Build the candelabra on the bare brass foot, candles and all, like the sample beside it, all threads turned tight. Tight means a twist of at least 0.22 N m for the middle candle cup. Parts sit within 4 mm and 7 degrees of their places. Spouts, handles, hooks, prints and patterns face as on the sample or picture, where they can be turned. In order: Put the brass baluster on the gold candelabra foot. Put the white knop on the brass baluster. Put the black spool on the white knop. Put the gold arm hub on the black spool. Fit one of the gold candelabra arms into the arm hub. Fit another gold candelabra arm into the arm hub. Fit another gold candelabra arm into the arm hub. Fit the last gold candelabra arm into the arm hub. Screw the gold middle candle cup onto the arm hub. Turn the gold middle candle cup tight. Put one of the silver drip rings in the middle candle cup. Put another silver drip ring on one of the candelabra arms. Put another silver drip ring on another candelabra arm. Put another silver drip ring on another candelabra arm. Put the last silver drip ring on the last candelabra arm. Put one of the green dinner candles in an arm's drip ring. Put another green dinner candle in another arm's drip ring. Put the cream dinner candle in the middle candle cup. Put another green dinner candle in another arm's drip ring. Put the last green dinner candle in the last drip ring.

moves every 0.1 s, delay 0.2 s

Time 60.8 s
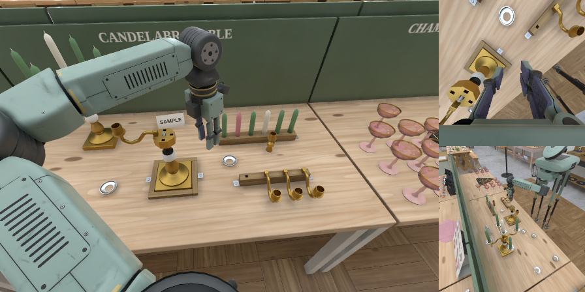C545 R494599354502600502576500435034e425548294

R555532494501474499500e528515535
R554533493501474499500e531516535
R554534493501474500500e536510533
R548534494501476500500
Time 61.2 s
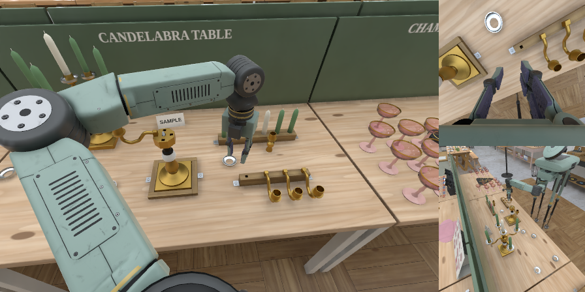C545 R516612352501600503594500465034e436551307

R544536495501478499500
R533535496501483499500
R519528498501490499500
R508517500500495500500
